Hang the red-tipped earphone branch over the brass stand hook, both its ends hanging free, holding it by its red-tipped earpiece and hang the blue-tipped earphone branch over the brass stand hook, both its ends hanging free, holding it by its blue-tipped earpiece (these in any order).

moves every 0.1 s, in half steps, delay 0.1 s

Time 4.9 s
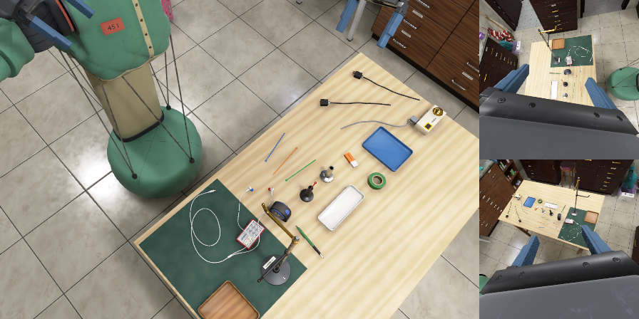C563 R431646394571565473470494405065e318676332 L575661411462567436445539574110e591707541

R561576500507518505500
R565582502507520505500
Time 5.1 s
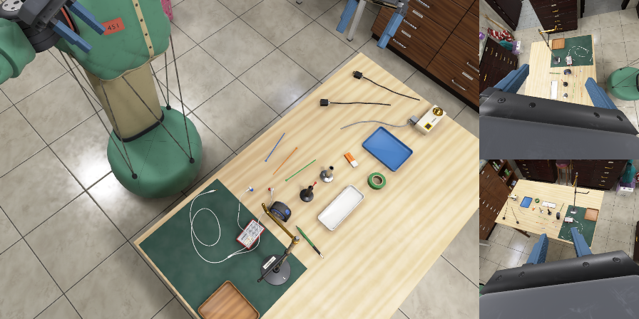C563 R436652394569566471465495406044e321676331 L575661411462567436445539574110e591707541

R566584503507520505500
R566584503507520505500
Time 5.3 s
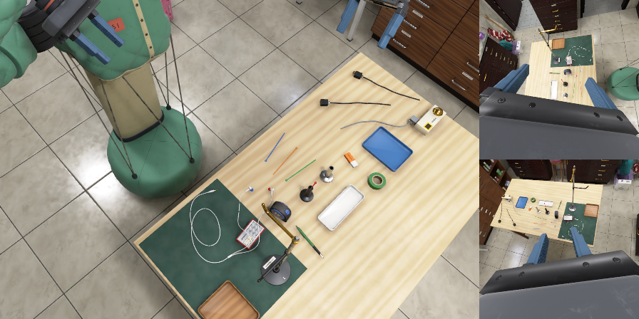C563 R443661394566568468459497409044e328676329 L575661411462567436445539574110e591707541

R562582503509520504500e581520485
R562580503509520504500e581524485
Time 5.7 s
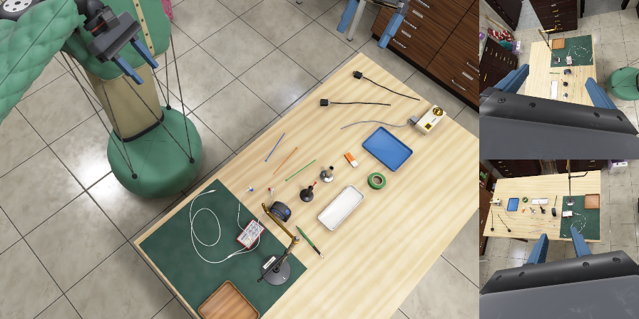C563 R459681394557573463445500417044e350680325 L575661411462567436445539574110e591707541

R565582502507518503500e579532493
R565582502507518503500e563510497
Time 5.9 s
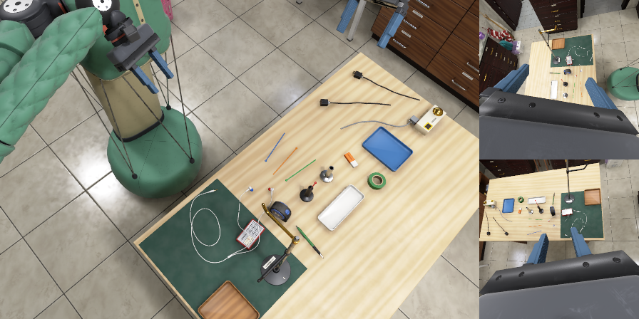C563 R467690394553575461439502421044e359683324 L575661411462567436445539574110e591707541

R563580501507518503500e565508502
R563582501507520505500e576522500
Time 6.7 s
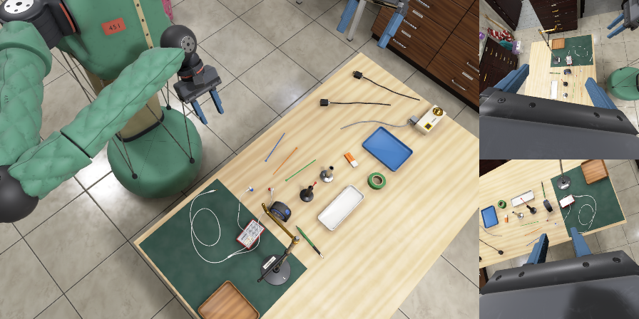C563 R495726394534584457418504442044e390688327 L575661411462567436445539574110e591707541

R565582502507520503500
R566582503507520503500
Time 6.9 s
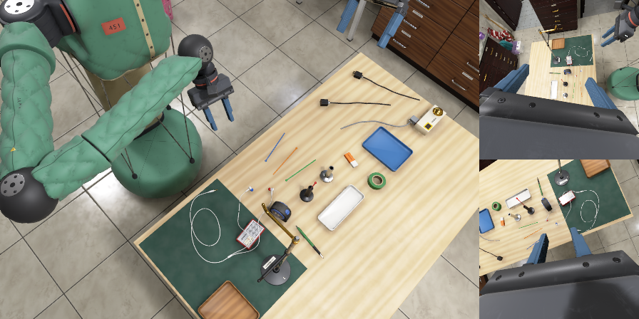C563 R502734394530585457414504449044e398694328 L575662411462567436445539574110e591707541

R566584505509520504500e573556523
R564580504509520504500
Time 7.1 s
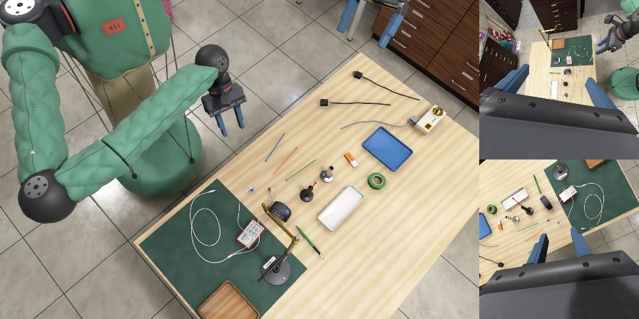C563 R509744394525587457411504455044e405700331 L575662411462567436445539574110e591707541

R564582504508520506500
R562582503507520505500
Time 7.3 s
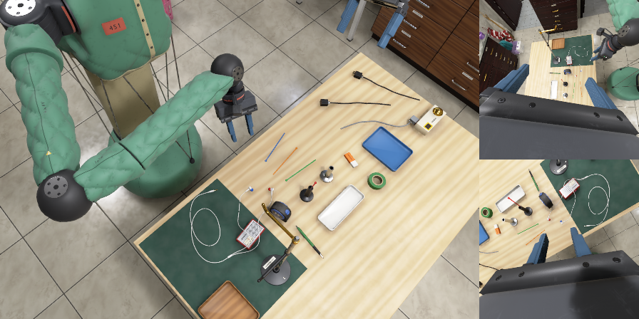C563 R514750395521588458408503461044e409702332 L575661411462567436445539574110e591707541

R563584501509522504500
R559584500509524504500
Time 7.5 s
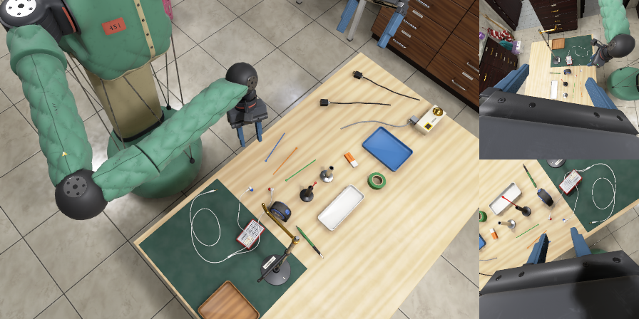C563 R521760395516590459405502468044e415708335 L575661411462567436445539574110e591707541

R556586496509524504500
R554588495509520504500
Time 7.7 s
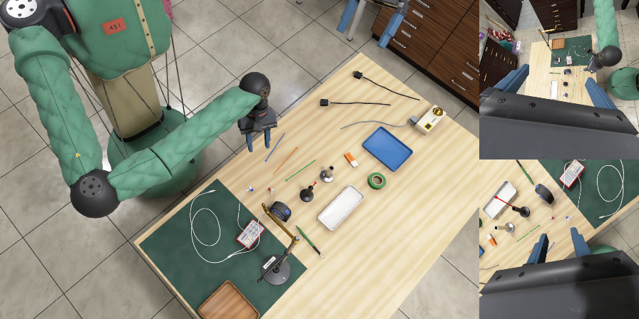C563 R529771394509592462402501479044e424718340 L575661411462567436445539574110e591707541

R548590490506514502500e539550530
R543594486e535550530
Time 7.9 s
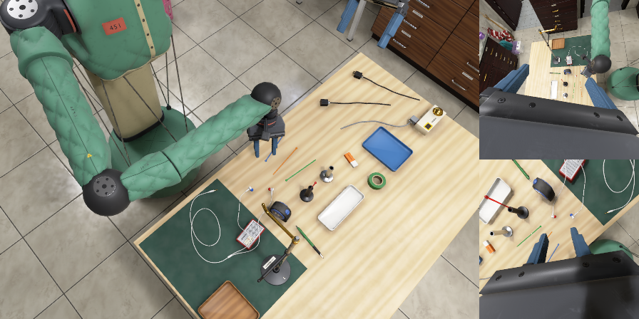C563 R535781394505593464401500484044e427723343 L575662411462567436445539574110e591707541

R534594478e519548521
R522594470
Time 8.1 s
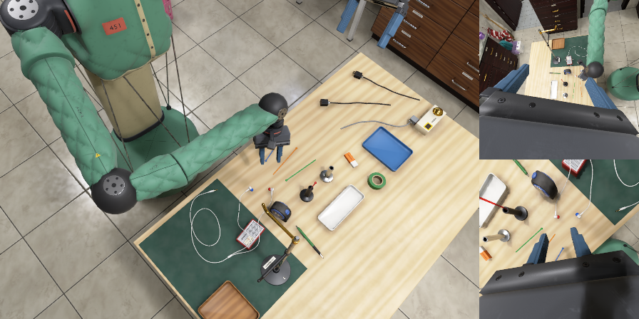C563 R539791391505593464401500485044e429728345 L575661411462567436445539574110e591707541

R509586469
R504572471
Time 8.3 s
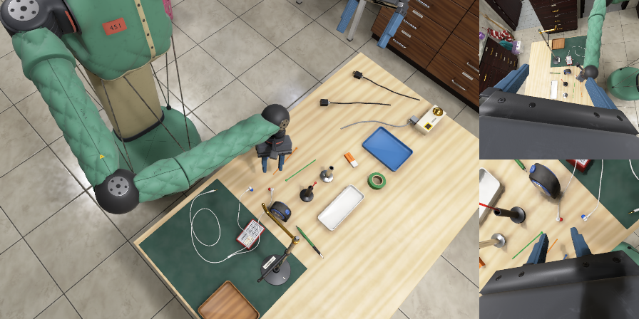C563 R541801388505593464401500485044e429732345 L575661411462567436445539574110e591707540

R500554476
R499538482
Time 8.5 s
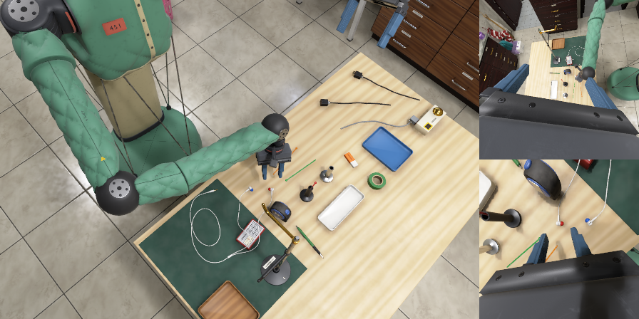C563 R541807386505593464401500485044e429734346 L575661411462567436445539574110e591707540

R500520491
hold
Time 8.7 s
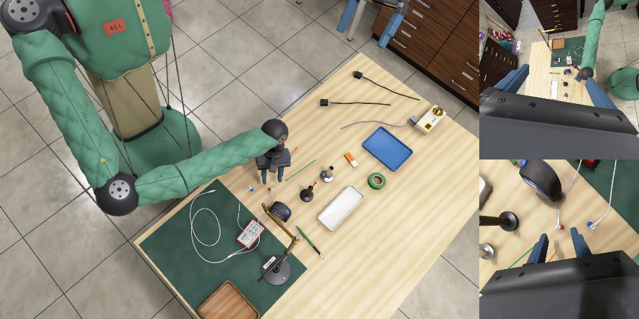C563 R541811384505593464401500485044e428737346 L575661411462567436445539574110e591707541

hold
hold
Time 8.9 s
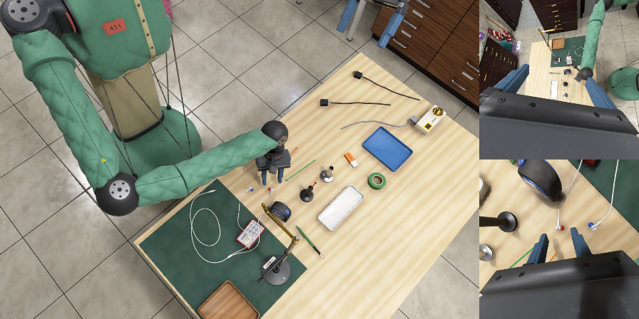C563 R541811384506593464401500485044e428737346 L575661411462567436445539574110e591707541

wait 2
R496494500
hold
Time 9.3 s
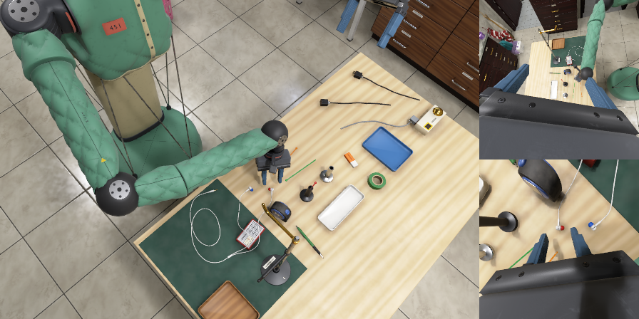C563 R541811384506593464401500485044e427737346 L575661411462567436445539574110e591707540

R496494500
hold
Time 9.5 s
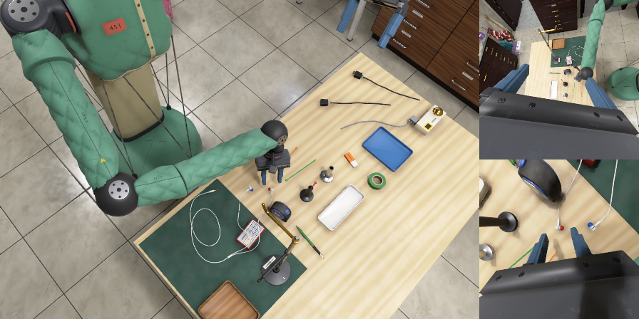C563 R541810384506593464401500485044e427737346 L575661411462567436445539574110e591707540

hold
R498516495
R498534488
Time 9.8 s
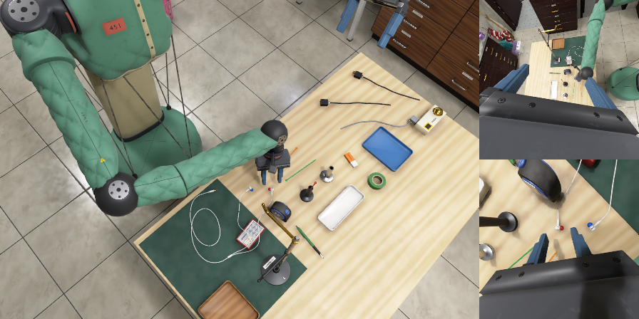C563 R541811384506593463401500485044e427737346 L575661411462567436445539574110e591707540

R497540486502500501500
R499534487
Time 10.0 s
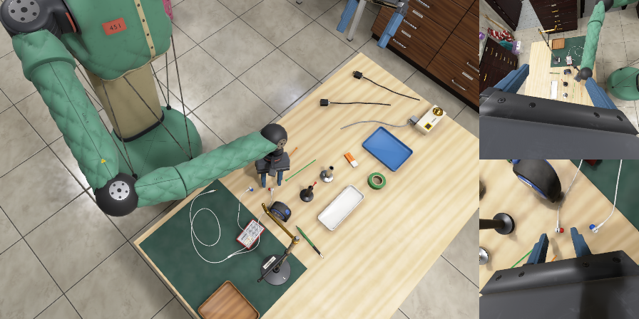C563 R541816382505593464401500485044e427739346 L575661411462567436445539574110e591707540

R498528488
R498518495
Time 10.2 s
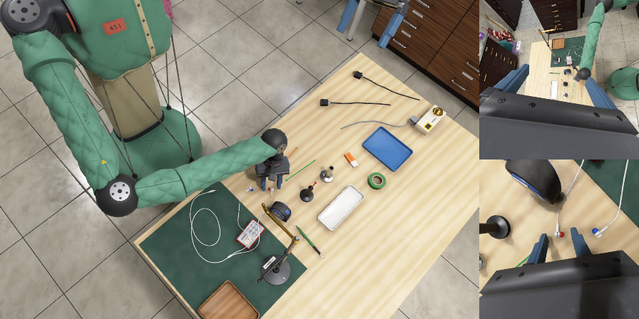C563 R541819381505593464401500485044e427740347 L575661411462567436445539574110e591707540

R497508497
hold
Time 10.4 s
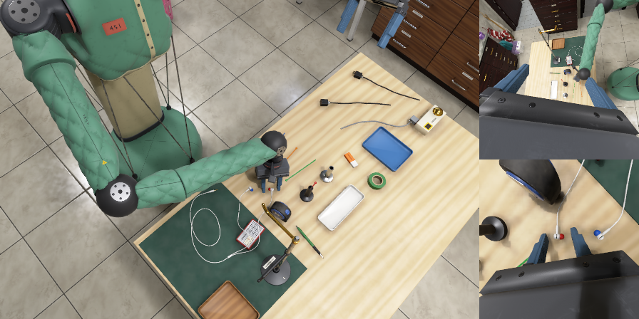C563 R541821381505593464401500485044e426742347 L575661411462567436445539574110e591707540

hold
hold
R498498499500500500460
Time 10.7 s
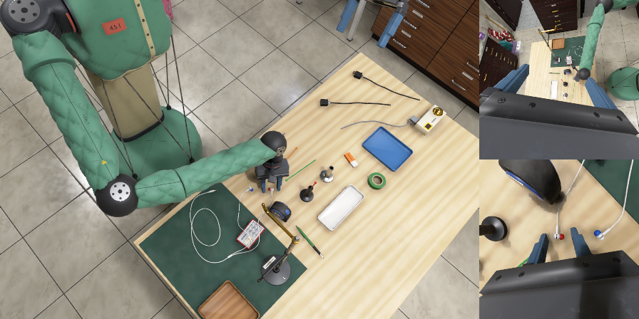C563 R541821381505593464401500485044e426742347 L575661411462567436445539574110e591707540

R498498499500500500460
R498498499500500500460
R498498499500500500461
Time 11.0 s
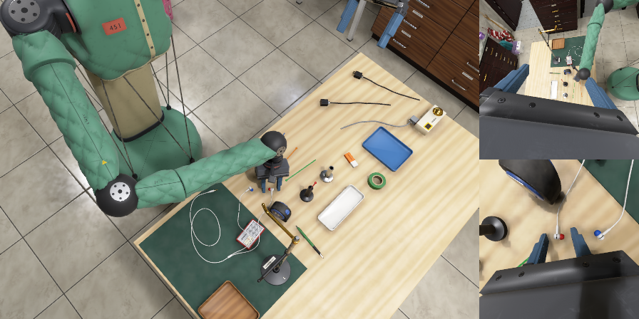C563 R541821381505593464401500485039e426742347 L575661411462567436445539574110e591707540

hold
R496498500
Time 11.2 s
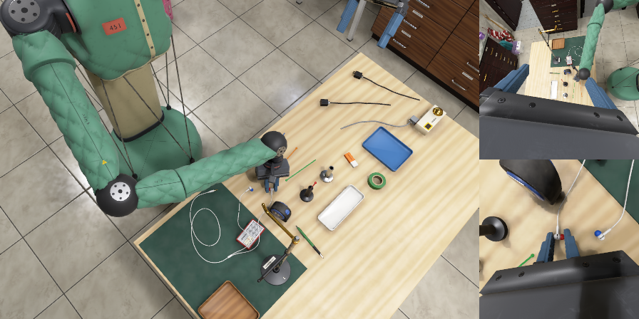C563 R541821381505593465401500485019e426742347 L575661411462567436445539574110e591707540

R494496499
R492480494498498499500
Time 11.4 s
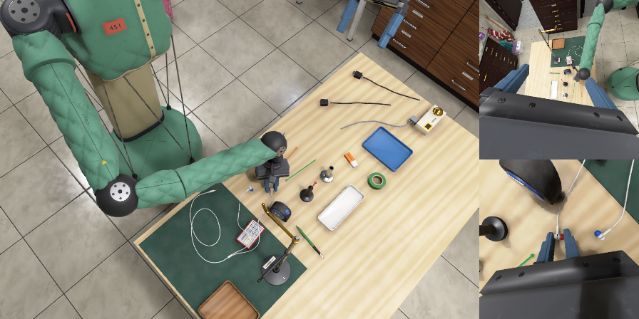C563 R541821381505593464401500485019e426742347 L575661411462567436445539574110e591707540

R489460486498494499500
R481438479500492500500
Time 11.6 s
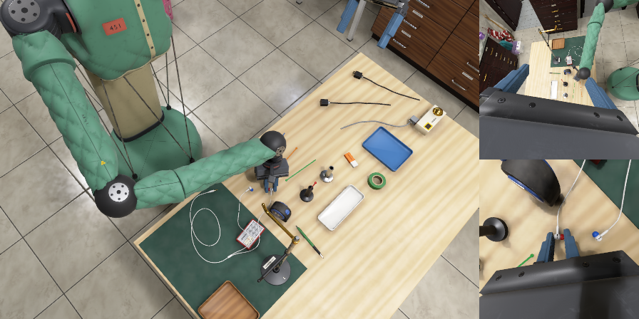C563 R540817379506593464401500483019e425739345 L575662411462567436445539574110e591707540

R473426471500490500500e478456475
R467414460500490500500
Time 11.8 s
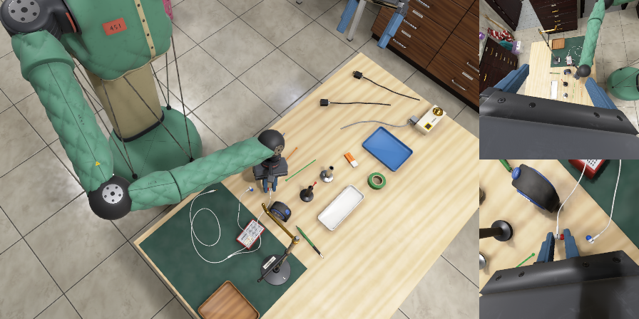C563 R538810376508593464402500479019e421735342 L575661411462567436445539574110e591707541

R460412452500488500500
R454416445500482500500
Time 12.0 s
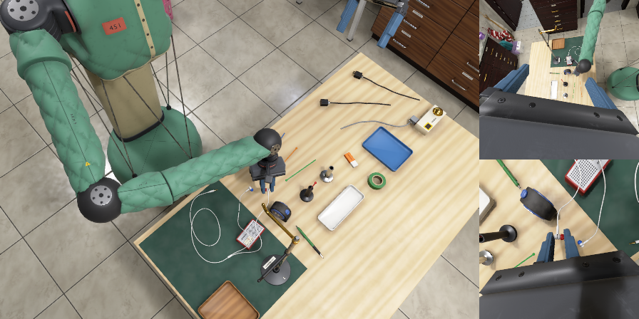C563 R535803373509593464403500477019e419732340 L575661411462567436445539574110e591707541

R452418440498478499500
R451420437498478499500 L496496500
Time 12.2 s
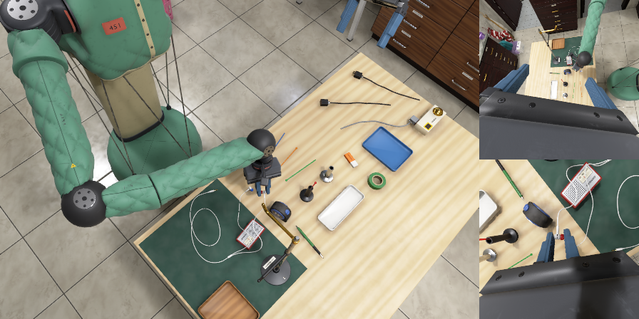C563 R530795367512593465405500470019e412726335 L575661411462567436445539574110e591707541

R450422439500480500500
R450424439500482500500e435454474
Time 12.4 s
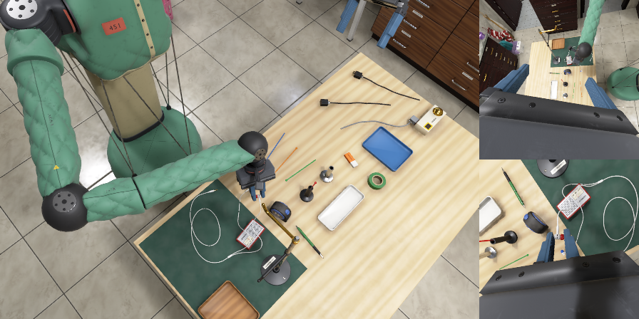C563 R526787360515593465407500462019e404721331 L575661411462567436445539574110e591707541

R449422436499482502500
R450426439499480502500
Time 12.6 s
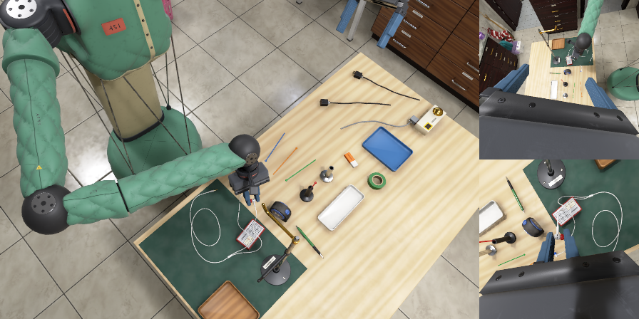C563 R519777352517593466411500455019e392713327 L575661411462567436445539574110e591707541

R449422436498480499500
R451420437498480499500
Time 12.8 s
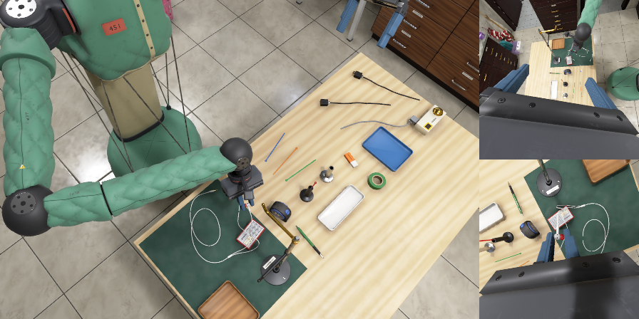C563 R516772347519593467414500450019e387711326 L575661411462567436445539574110e591707541

R455418439500480500500
R465414439500480500500e449460491
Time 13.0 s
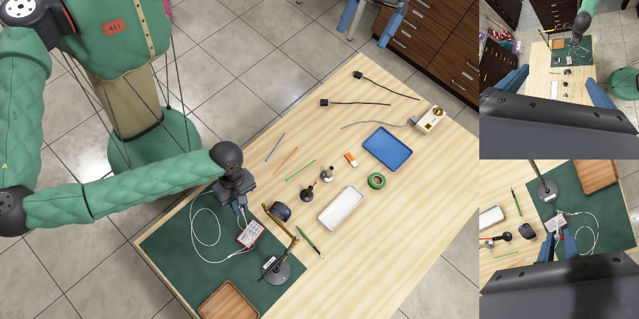C563 R510761339522592468419500442019e375705324 L575661411462567436445539574110e591707541

R479412443498484499500e469458497
R495402446498490499500
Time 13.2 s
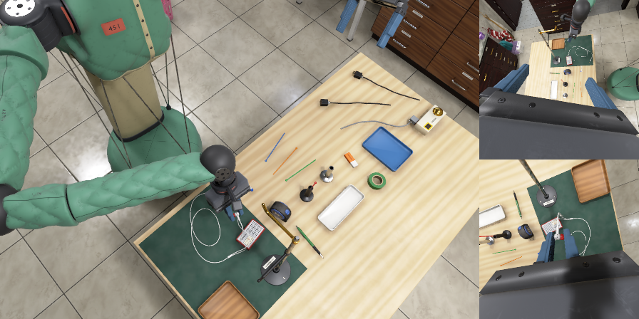C563 R507752333524592469422499437019e370699323 L575661411462567436445539574110e591707541

R508404451498496499500
R522402455
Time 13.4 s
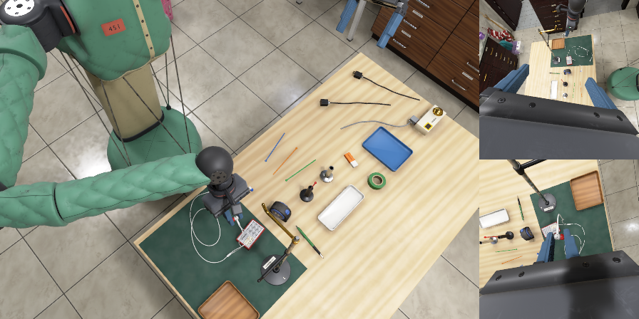C563 R508742328525592470424499435019e370695323 L575661411462567436445539574110e591708541

R531402459499500497500
R533406464499498497500
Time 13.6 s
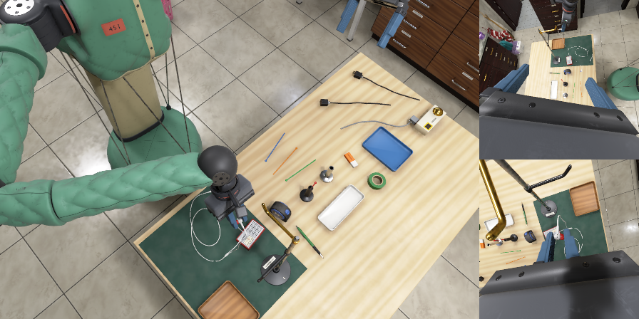C563 R512732323525592469424500435019e372691324 L575661411462567436445539574110e591707541

R530412467e543466508
R525426472e544468508
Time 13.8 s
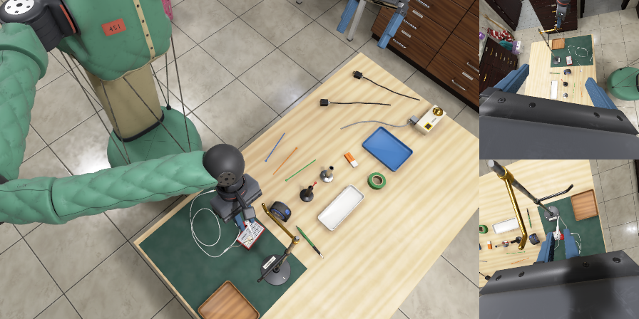C563 R515724320526592470424500435019e375687325 L575661411462567436445539574110e591707541

R520440480498500499500e538476508
R509466489
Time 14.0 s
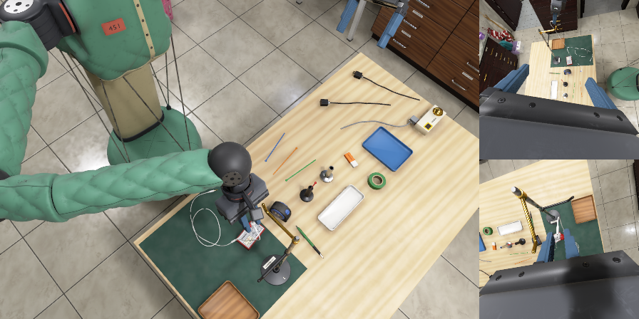C563 R517719318526592469424500435019e376685325 L575661411462567436445539574110e591707541

hold
hold
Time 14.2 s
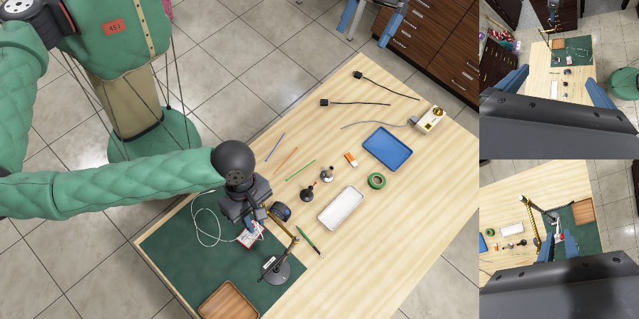C563 R518716317526591469424499435019e378683325 L575661411462567436445539574110e591707541

hold
hold
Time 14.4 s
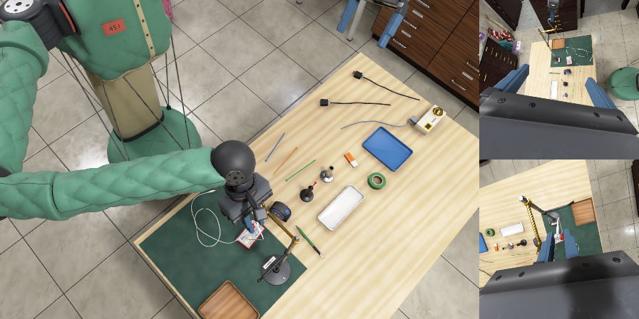C563 R518716317526591469424499435019e378683325 L575661411462567436445539574110e591707541

hold
R497498501
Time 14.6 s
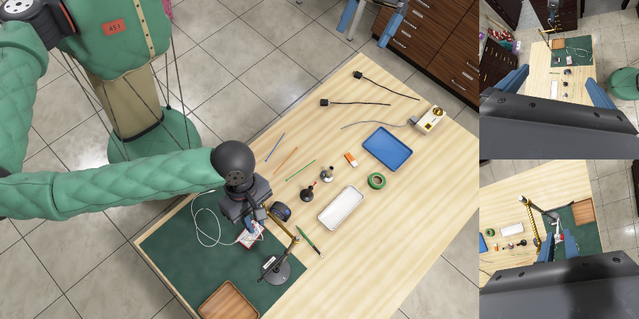C563 R518716317526591469424499435019e378683325 L575661411462567436445539574110e591707541

hold
hold
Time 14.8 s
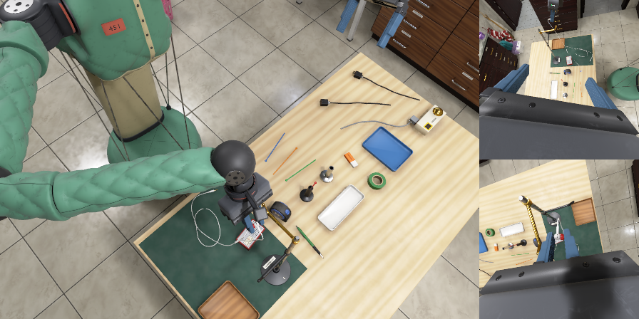C563 R518716317526591469424499435019e378683325 L575661411462567436445539574110e591707541

hold
hold
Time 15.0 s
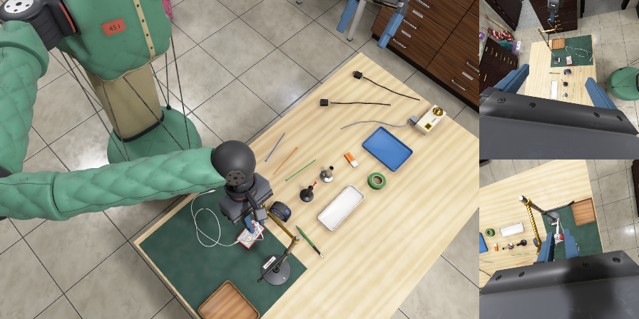C563 R519716317526591469424499435019e378683325 L575661411462567436445539574110e591707541

hold
hold
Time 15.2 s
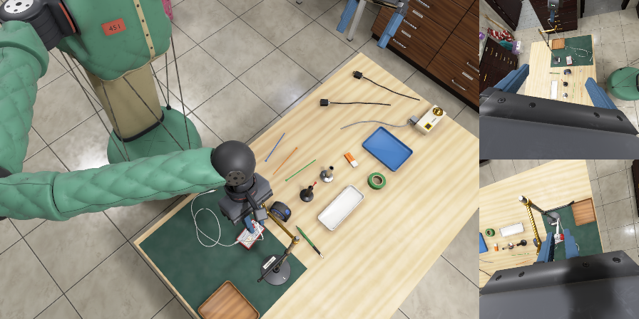C563 R518716317526591469424499435019e378683325 L575661411462567436445539574110e591707541

hold
hold
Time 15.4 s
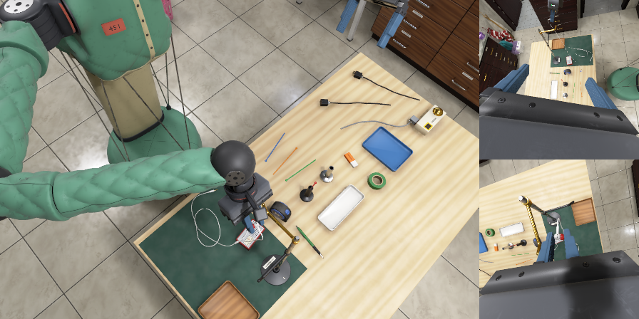C563 R518716317526591469424499435019e378683325 L575661411462567436445539574110e591707541

R510480511501506498500
R525462522499512497500
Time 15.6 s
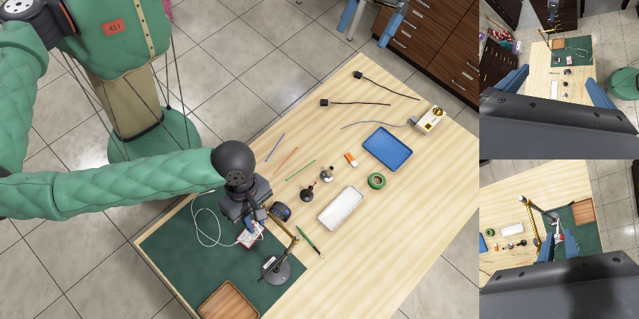C563 R519715317526591469423500436019e379683326 L575661411462567436445539574110e591707541

R546456540497518497500
R559466554496522498500
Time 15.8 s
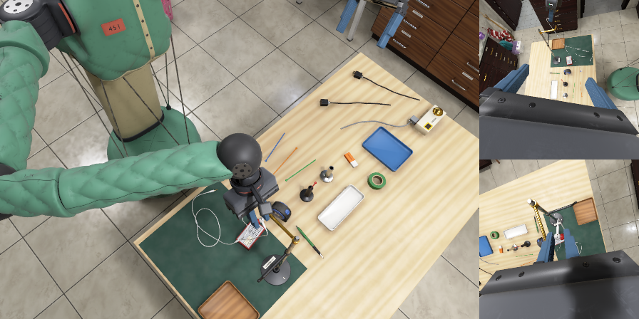C563 R524711321525591467419501441019e385680327 L575661411462567436445539574110e591707541

R568482564498522499500
R572500570498522499500
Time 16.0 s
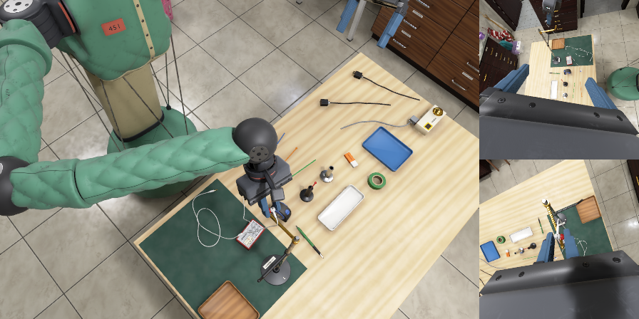C563 R532709328522591464415500447019e395678330 L575661411462567436445539574110e591707541

R562532564495522496500
R548562556493522495500e581522524
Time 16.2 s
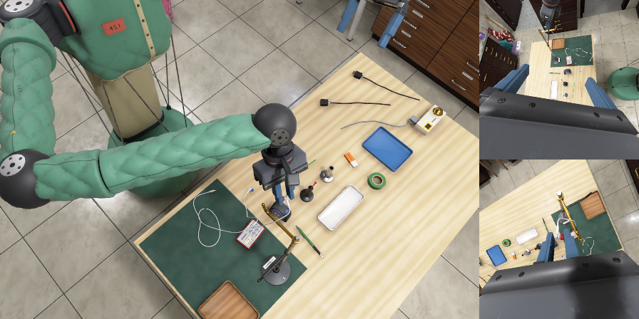C563 R539711334520590461411500455019e404678332 L575662411462567436445539574110e591707541

R523586536493520497500
R505596519493518497500
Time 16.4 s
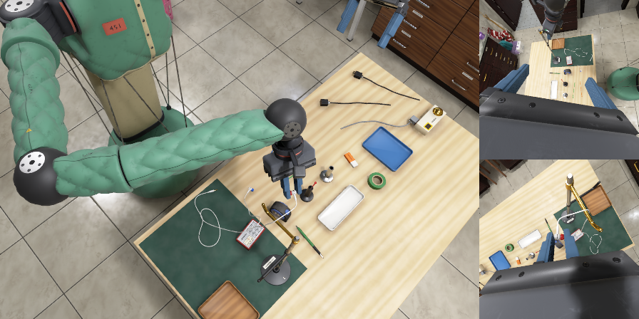C563 R543720339518589457408500461019e409680334 L575661411462567436445539574110e591707541

R489606506491514496500 L494496499
R482606496489510495500
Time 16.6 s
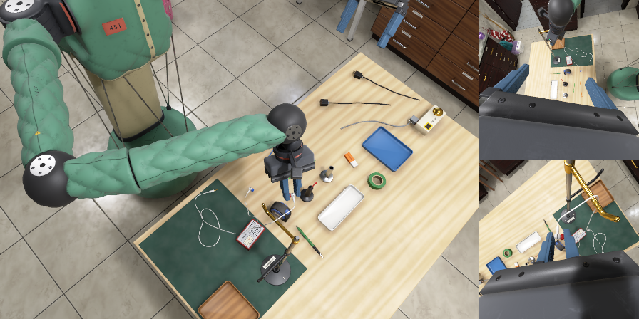C563 R542732339516587453406500467019e410685333 L575661411462567436445539574110e591707541

R477588488489506495500
R475570483491502496500
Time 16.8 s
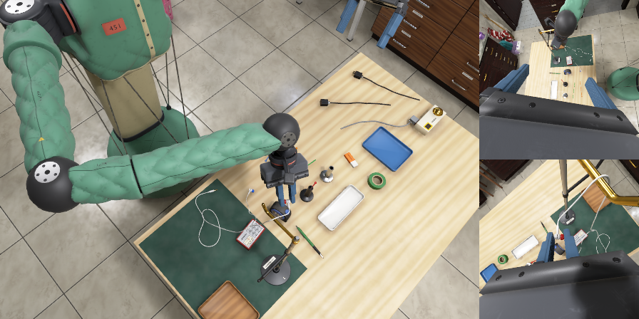C563 R540742338517585449405500469019e408690332 L575661411462567436445539574110e591707541

R476548485493500497500
R481534489494500498500e501522498 L497496503
